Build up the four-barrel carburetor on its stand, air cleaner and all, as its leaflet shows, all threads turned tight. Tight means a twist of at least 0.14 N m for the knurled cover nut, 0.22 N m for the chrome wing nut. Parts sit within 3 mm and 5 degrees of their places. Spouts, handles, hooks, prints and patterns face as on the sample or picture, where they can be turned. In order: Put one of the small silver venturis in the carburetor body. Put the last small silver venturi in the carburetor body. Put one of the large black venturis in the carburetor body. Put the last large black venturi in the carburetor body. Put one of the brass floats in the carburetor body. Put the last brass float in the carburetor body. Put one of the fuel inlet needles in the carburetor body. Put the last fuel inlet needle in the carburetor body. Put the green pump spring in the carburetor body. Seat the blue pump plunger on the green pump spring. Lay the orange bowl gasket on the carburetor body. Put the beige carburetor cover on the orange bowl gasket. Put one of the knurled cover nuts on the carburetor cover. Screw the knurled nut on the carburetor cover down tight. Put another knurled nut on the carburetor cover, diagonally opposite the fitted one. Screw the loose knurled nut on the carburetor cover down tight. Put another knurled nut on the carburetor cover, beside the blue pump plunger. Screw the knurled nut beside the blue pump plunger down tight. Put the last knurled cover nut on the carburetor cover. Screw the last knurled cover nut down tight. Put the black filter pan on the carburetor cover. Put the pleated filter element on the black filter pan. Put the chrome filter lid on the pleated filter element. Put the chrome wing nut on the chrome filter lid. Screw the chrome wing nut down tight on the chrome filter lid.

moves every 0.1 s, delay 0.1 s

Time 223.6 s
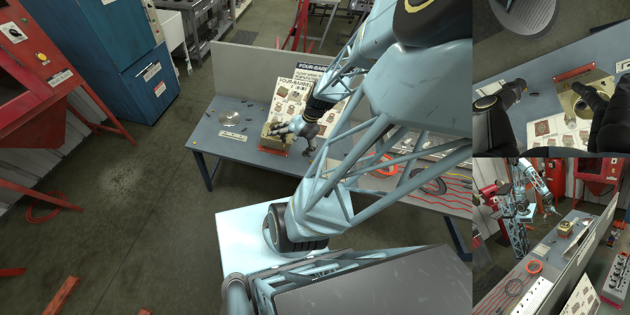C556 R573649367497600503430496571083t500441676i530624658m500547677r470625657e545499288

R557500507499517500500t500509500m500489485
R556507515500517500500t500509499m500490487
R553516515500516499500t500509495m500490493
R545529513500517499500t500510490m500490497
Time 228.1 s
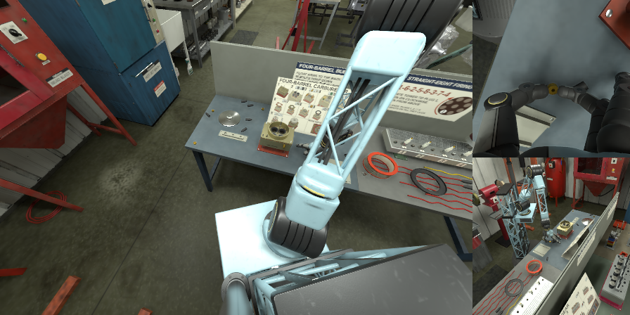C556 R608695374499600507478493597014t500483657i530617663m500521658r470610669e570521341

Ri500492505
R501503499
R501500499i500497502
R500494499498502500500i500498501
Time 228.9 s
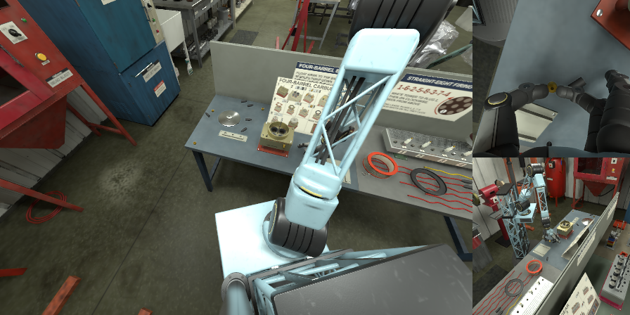C556 R607691374499600505486494599012t500483657i530605671m500518659r470612668e564519339

R486474506500519500500i500496502m500497499r500501499
R484475507499519500500t500503499i500495503m500496499r500500499e464491490
R482477507499519500500i500494503m500496498r500501500
R481478509499518500500i500494503r500501499
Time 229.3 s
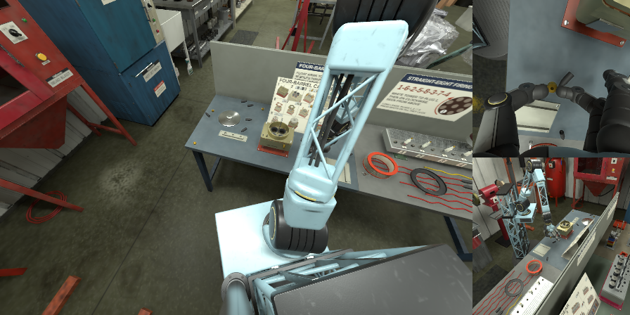C556 R601678377500600505515495599011t500484657i530602673m500518659r470607671e547513333

R481478508500519500500t500504499m500495498
R481479509500519500500t500504498i500497501r500499500
R480480509500519500500i500498501r500495503
R479480510499518500500i500498501m500494498r500494503
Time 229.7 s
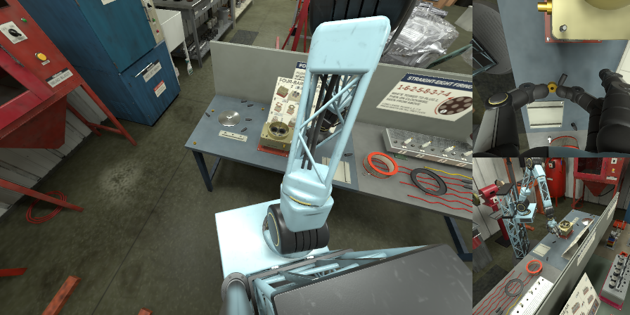C556 R594671380502600505538494593011t500484658i530596675m500518659r470608670e539511329

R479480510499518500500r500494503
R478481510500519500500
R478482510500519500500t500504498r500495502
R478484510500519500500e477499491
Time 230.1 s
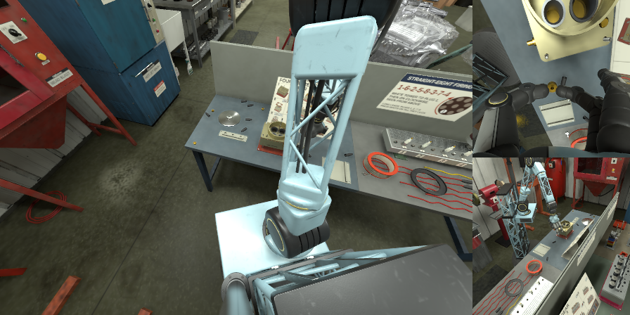C556 R584661384503600504563494577011t500484658i530595676m500518660r470601674e528508321

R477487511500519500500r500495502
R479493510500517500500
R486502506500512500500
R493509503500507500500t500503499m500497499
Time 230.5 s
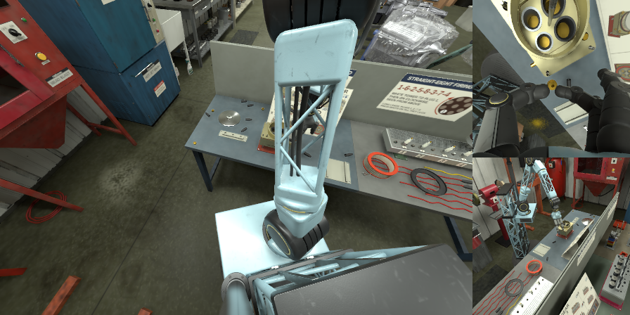C556 R577657388504600504579494561005t500486657i530595676m500515658r470596676e521509320

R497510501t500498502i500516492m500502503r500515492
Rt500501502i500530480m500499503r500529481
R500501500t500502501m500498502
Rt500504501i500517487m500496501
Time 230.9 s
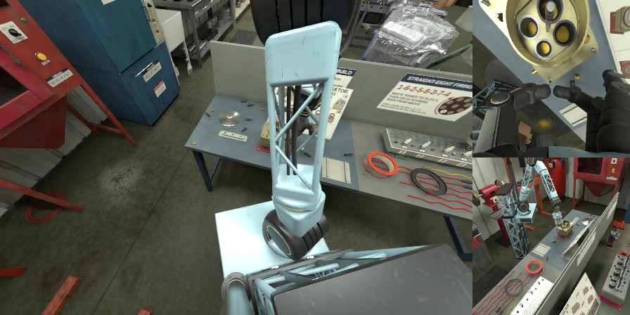C556 R575660389505600503583494556003t500487657i530608670m500514660r470608669e519510322

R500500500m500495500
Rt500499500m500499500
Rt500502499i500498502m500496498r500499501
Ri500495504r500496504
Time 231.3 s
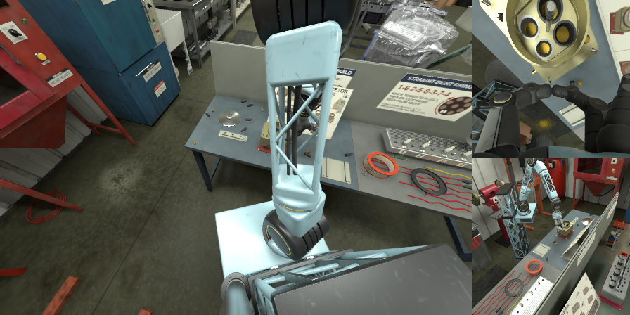C556 R575660389505600503583494556000t500490658i530625657m500510661r470624657e519510322

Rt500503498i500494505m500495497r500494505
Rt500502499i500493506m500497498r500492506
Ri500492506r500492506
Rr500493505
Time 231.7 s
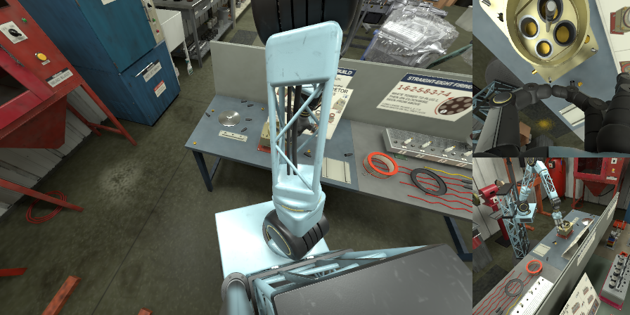C556 R575660389505600503583494556000t500490658i530619661m500509660r470618662e519510322

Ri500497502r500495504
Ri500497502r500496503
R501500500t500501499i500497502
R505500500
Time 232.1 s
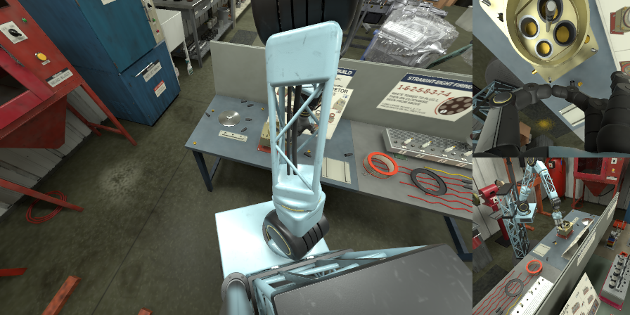C556 R575660389505600503583494556000t500490658i530613666m500509660r470611667e519510322

R510501501500501500500m500498499
R519502502500505500500
R526503503500509500500
R533505504500514500500t500496500i500504497m500503499r500504497
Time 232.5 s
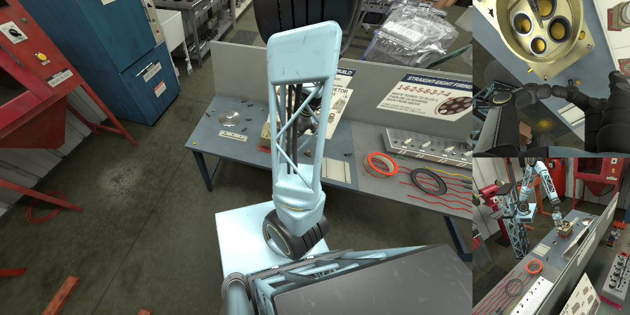C556 R578660389505600503584494554000t500490657i530610668m500509660r470611668e520511325

R537507505500517500500t500488500i500510493m500510500r500510493
R539510505500519500500t500483502i500513490m500515500r500513490
R538514504500519500500t500486501i500511491r500511491
R535519504500519500500
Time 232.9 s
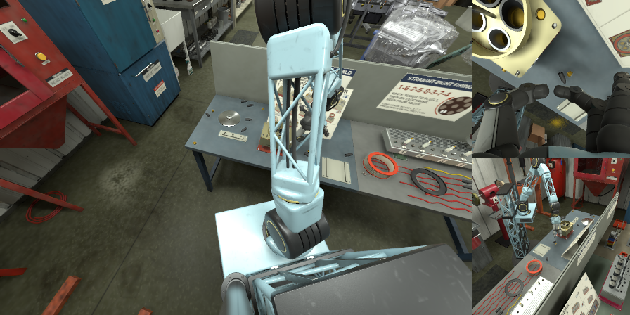C556 R593663391505600502594495534012t500481658i530620662m500517660r470620662e523516336

R531524504500519499500t500497499i500504496r500504496
R523529503500519499500e506525536
R516530501501518500500i500504496e505525533
R508528500501514500500r500504496e504520525
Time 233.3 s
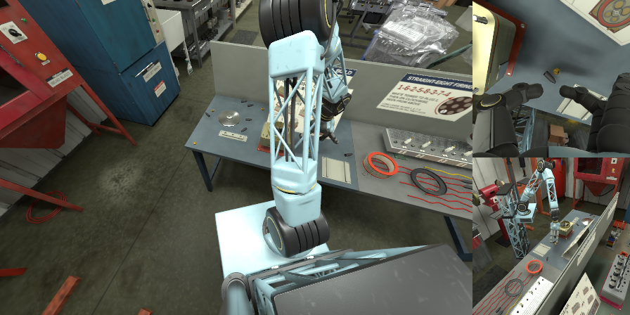C556 R606673392505600500600495507028t500474657i530622660m500525660r470622659e527525351

R504523500500509499500e504514517
R501515500500504499500r500503497e503508509
R500509500e502504505
Re501501501
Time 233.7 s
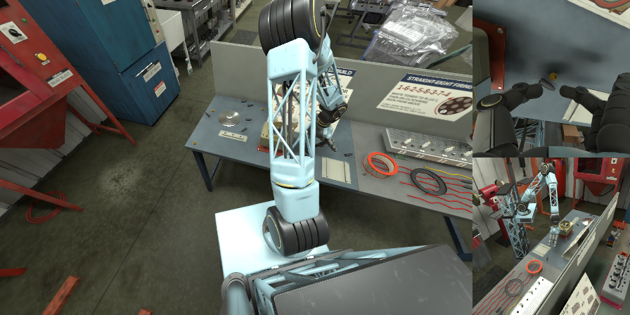C556 R608682392505600499600495492028t500473657i530622660m500525660r470622660e529532359

hold
R500500500
Rr500503497
hold
R500502500
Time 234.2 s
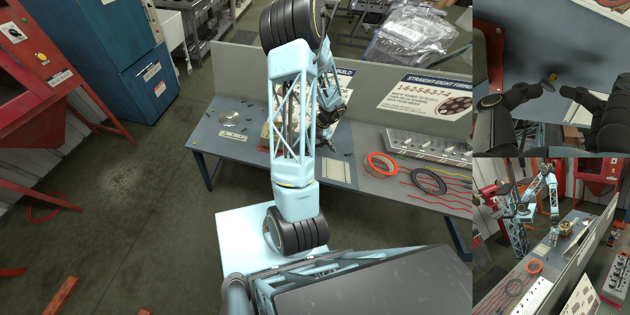C556 R608683393505600499600495493028t500473657i530622660m500525660r470621660e529533360

R500506500r500503497
R500511500
R500514500
R500514499r500503497
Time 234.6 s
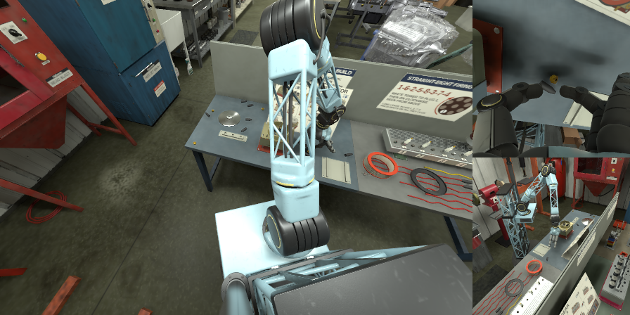C556 R608686393505600499600494493028t500473657i530622660m500525660r470619662e530534361

R499512500
R500508500r500503497
R500505500r500507494
R499504500
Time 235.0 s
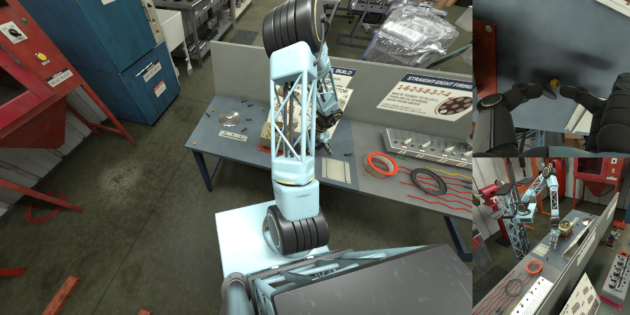C556 R608691393505600499600494493028t500473657i530622660m500525660r470617663e532536363

R497504500
R495503500
R494501500
R494500500
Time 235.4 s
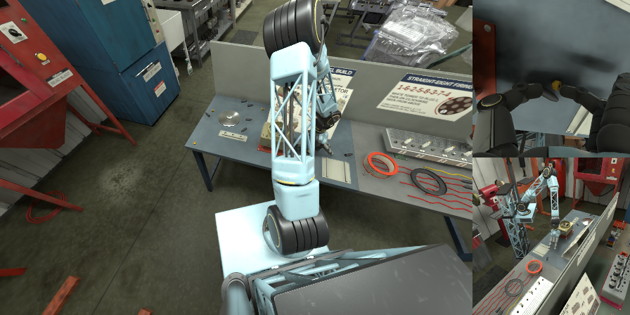C556 R607692393505600499600495493028t500473657i530622660m500525660r470624657e532537364

R495500500
R495500501
R495499501
R498495500
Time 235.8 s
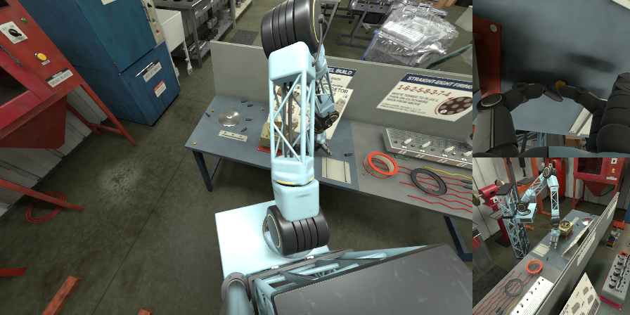C556 R605692393505600499600495493028t500473657i530622660m500525660r470625657e530536363

R502491499
R503492499
hold
hold
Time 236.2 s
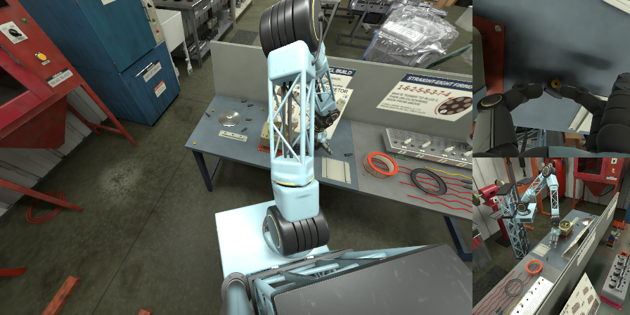C556 R605690393506600500600494493028t500473657i530622660m500525660r470625657e530535362

hold
R501500500498503500500
R501500501497507500500
R502501501495511500500
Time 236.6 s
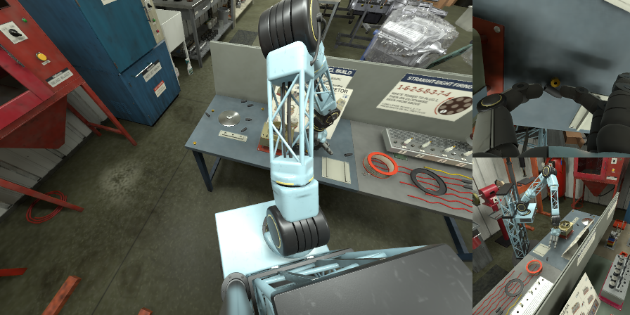C556 R605690393505600497599494488028t500473657i530622660m500525660r470625657e528536363

R503501500494513500500e483522517
R504502500493514500500
R504502500492514501500
R504501500492514501500
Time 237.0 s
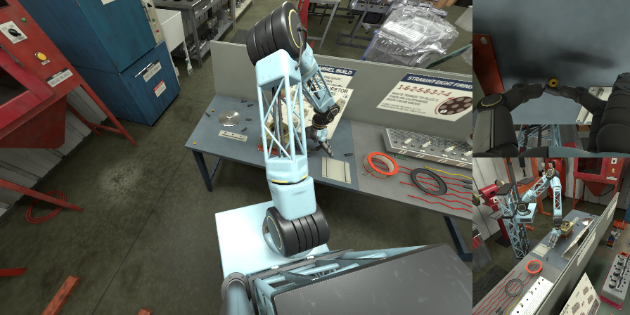C556 R606690392503599487595493470028t500473657i530622660m500525660r470625657e522545370

R504501500493514501500
R501501501495510501500
R501501500497506501500
R501505499
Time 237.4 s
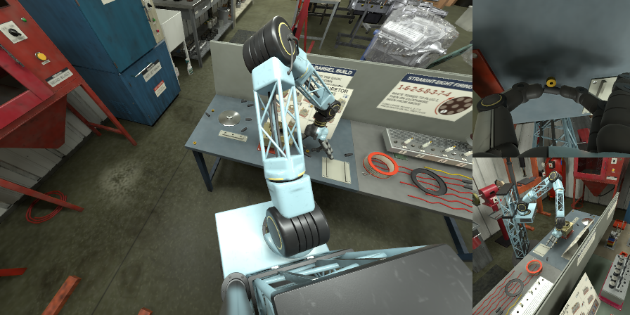C556 R607690392500598480590491457028t500473657i530622660m500525660r470625657e521551374

R501509499500501500500
R500511500
R500511500
R500509500500500500500
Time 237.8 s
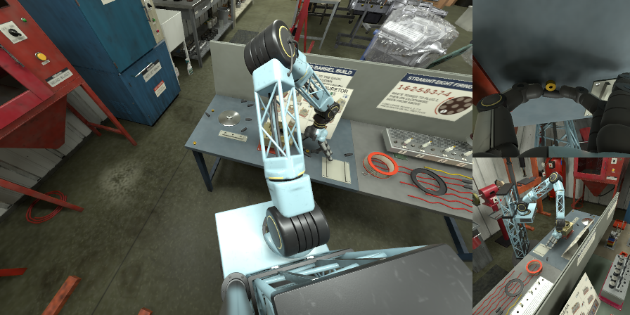C556 R607694392499598479589491456028t500473657i530622660m500525660r470625657e522553376

R500507500
hold
R500501500
R500501500t500501501i500503497m500498500
Rt500504501m500495500
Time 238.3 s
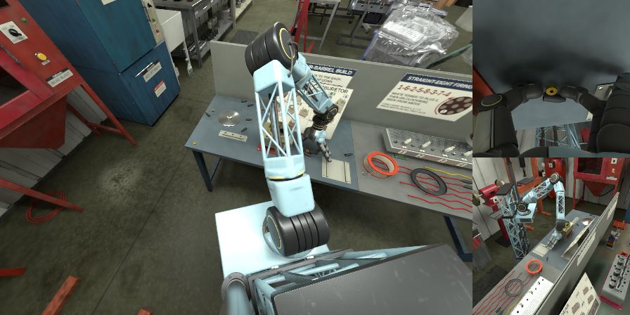C556 R607696392499598479589491456028t500474657i530622660m500525660r470625657e523555378

hold
Rt500504501m500495500
Rm500495500
Rt500502501m500495500
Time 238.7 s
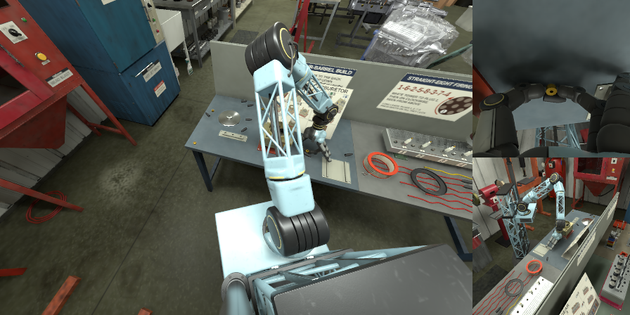C556 R607696393499598479589492456020t500477657i530621660m500520660r470625657e523555378

Rt500498500m500499499
Rt500500499i500502498m500497498r500498501
Rt500502498i500498501m500495496r500494505
Ri500494505r500492507
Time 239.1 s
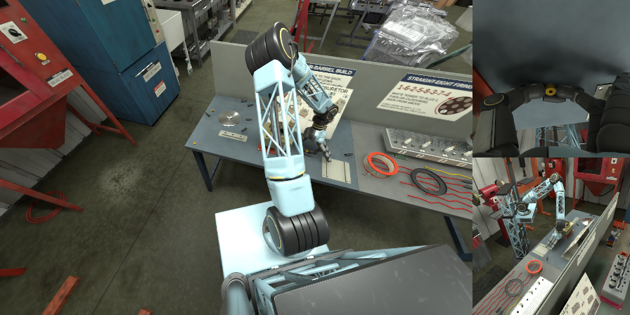C556 R607696392499598479589492456017t500478657i530619662m500518659r470622659e523555378

Rt500504499i500493505m500494498r500492506
Rt500503499i500494504m500496499r500492506
Rt500502500i500496503m500497500r500492506
Ri500493504m500496499r500492505
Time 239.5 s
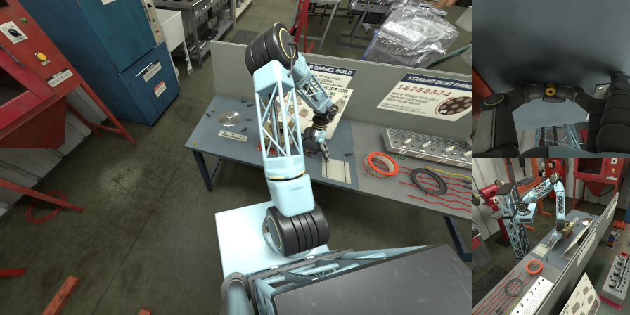C556 R607696392500598479589491456016t500478657i530613667m500517659r470615665e523555378

Rt500503499i500493505m500495498r500492505
R500500500i500495503m500494497r500492505
R500495500i500493505r500492505
R500486500t500504499i500495503m500494498r500492505
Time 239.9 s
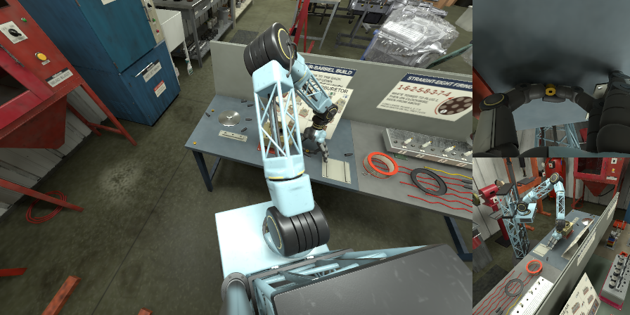C556 R607695392500598479589490456016t500478657i530609669m500517659r470607670e522555377

R499474501500497501500i500495503m500495498r500492504
R498463502500493501500t500502499i500502498m500497499r500496502e492479483
R496454505500490500500t500502500i500509494r500501499e487474477
R493449509500488500500t500502499r500504498e486472474
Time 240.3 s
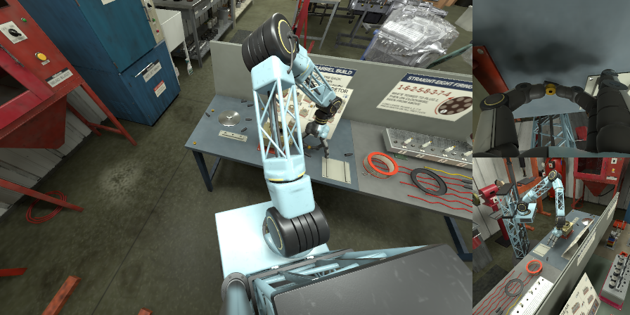C556 R607684393500598479592491461016t500478657i530601674m500517660r470599674e521549373

R488449516500486500500t500503499m500495498r500503498e484475474
R483453524499486500500i500505497r500499500
R477463532499486500500t500504498i500501499m500494497r500496502
R472472539500486500500m500493497r500495503
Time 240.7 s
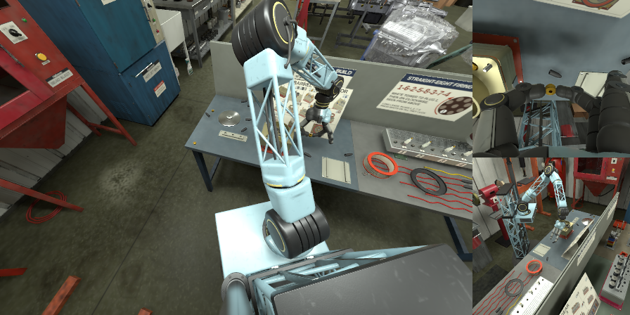C556 R601664400505598480597491479016t500478658i530610669m500517660r470601673e514539363

R467481541500486501500i500499501r500495503
R463485540499487501500t500504498i500495503r500496502
R459486535500487500500r500497501e480502494
R454486528500486500500i500497502m500494498
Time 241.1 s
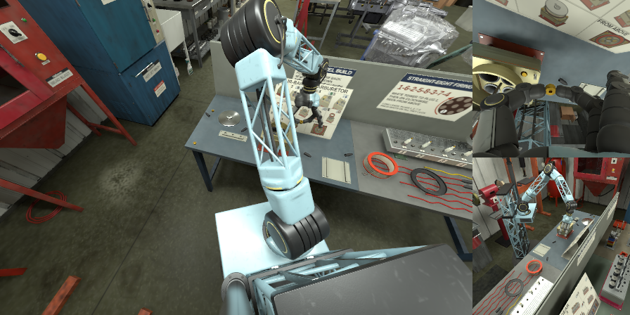C556 R588656416508598480600491498015t500479657i530607671m500517660r470596676e508537359

R449486520500486500500t500503499i500498501m500496499r500501499
R448486514500487501500t500502499i500501499m500497499r500507497
R446488508500487501500i500504497r500510495
R445492503500486500500i500504497r500510495e477491475
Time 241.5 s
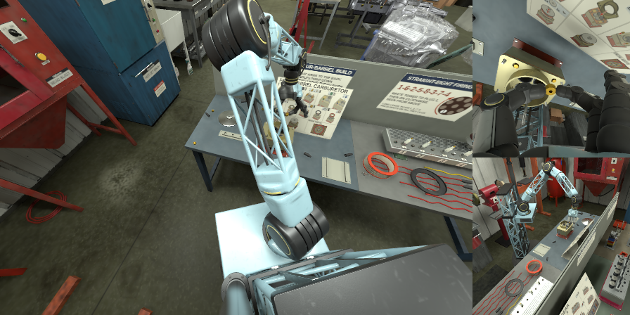C556 R568650424512598482598491517016t500479657i530605672m500518660r470599675e499535352

R448502501500486500500i500502498r500507496e477496479
R455513500500487501500i500501499r500505497e481500487
R471522500500491501500m500496498
R486526500500494500500
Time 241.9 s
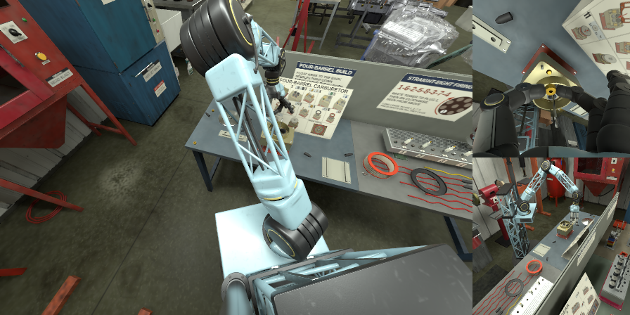C556 R548652425515598485593491536016t500479657i530608669m500518660r470607670e490533344

R496521500i500499501m500495498r500499500
R500513500m500496498r500499500
R501505499m500495498r500499501
Rm500496498r500501500
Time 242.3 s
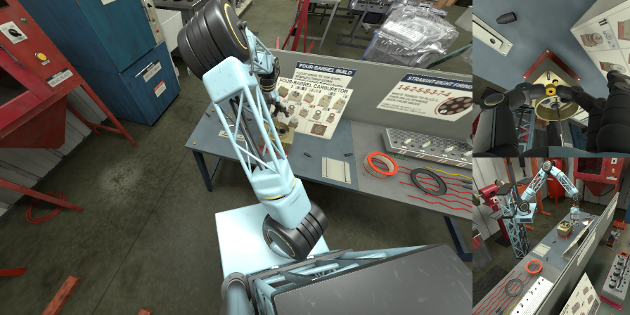C556 R546660425516598485592491539016t500479657i530608670m500518660r470607670e487536346

R500500500i500501499r500502499
Rt500502500
Ri500502499
R498500500
R497500499
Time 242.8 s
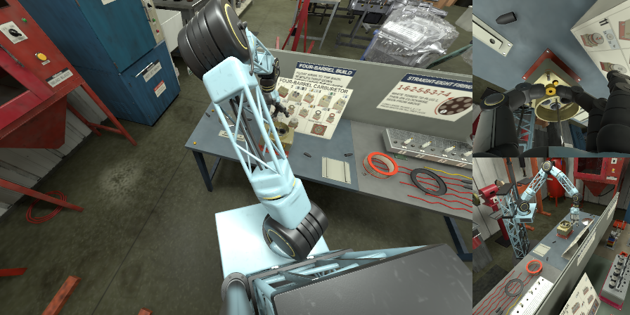C556 R546660425516598486592491539016t500478658i530608669m500518660r470608669e488536346

hold
hold
Rt500502499i500501499r500501500
hold
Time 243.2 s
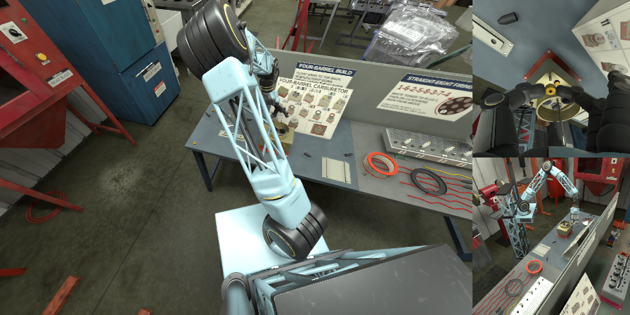C556 R545660425516598486592491539016t500478658i530610669m500518660r470610668e487536346

R500500500500500501500
R500502501500500502500
R500504503499500503500
R500505503499500504500
R500505502
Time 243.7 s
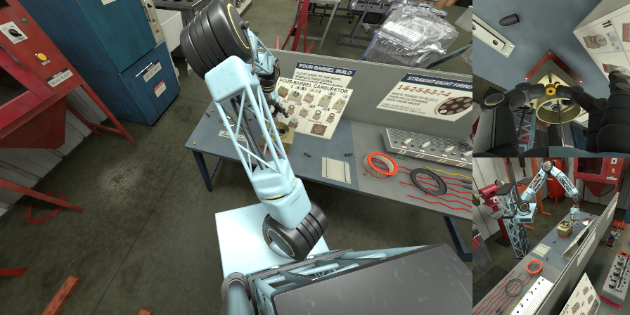C556 R545661426513598485592494539016t500478658i530610668m500517660r470610669e489536347

R501505500
R500505500
R500506500
R500505500
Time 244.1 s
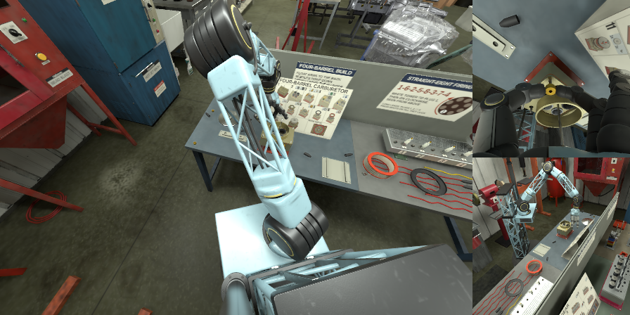C556 R545664426511598485592496539016t500478658i530610668m500517660r470610669e490537349

R500506499
R500506500
R500506500
R500504500
